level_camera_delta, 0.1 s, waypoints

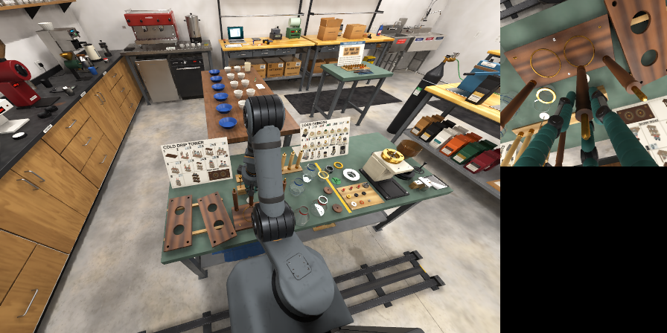R 7 725 512, -3 98 20, -79 10 -60, 29. Base. Camera 947, 0 73 68, 100 0 0

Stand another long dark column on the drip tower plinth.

R484499474501501499486 B500500500
